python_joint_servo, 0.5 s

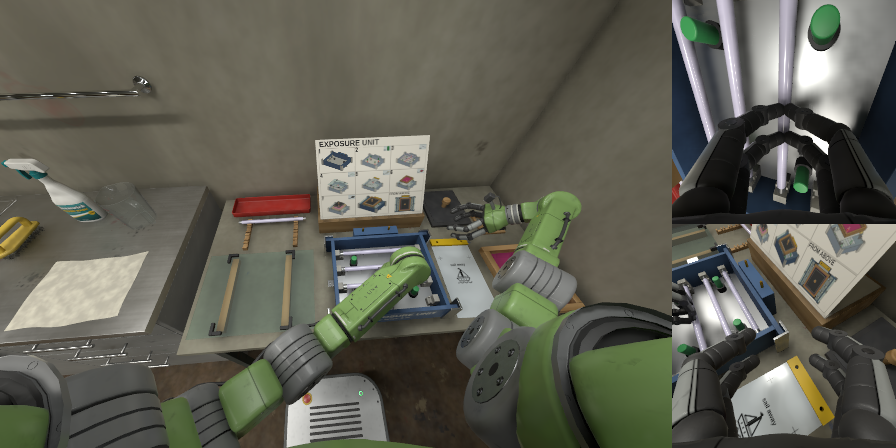R joints 48 35 38 18 96 -131 37, 562 -455 171, 39 66 -64, 86 -50 0, 62, tips 18 -39 146, 18 39 147, -18 39 147, -18 -39 147. L joints -56 1 60 35 20 -105 89, 413 -201 57, 28 -1 -96, -96 -1 -28, 0, tips 19 6 146, 18 -7 146, -18 -5 144, -18 7 146. Torso joints 748. Base. Camera 103 -7 770, 63 -5 -77, -8 -100 0
right.servo_j([0.830, 0.611, 0.670, 0.306, 1.682, -2.283, 0.643])
right.gripper.move(0.062)
right.move_thumb(0.018, -0.039, 0.146)
right.move_index(0.018, 0.039, 0.147)
right.move_middle(-0.018, 0.039, 0.147)
right.move_ring(-0.018, -0.039, 0.147)
left.servo_j([-0.979, 0.025, 1.053, 0.607, 0.357, -1.839, 1.561])
left.gripper.move(0.000)
left.move_thumb(0.019, 0.006, 0.146)
left.move_index(0.018, -0.007, 0.146)
left.move_middle(-0.018, -0.005, 0.144)
left.move_ring(-0.018, 0.007, 0.146)
torso.move(0.748)
base.move(0.000, 0.000, 0.000)

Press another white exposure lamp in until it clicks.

right.servo_j([0.831, 0.598, 0.692, 0.307, 1.689, -2.291, 0.654])
right.move_thumb(0.018, -0.038, 0.146)
right.move_index(0.018, 0.039, 0.146)
left.servo_j([-0.980, 0.025, 1.075, 0.595, 0.381, -1.876, 1.568])
left.gripper.move(0.007)
left.move_thumb(0.019, 0.014, 0.147)
left.move_index(0.018, -0.013, 0.146)
left.move_middle(-0.018, -0.016, 0.146)
left.move_ring(-0.018, 0.015, 0.147)
torso.move(0.747)
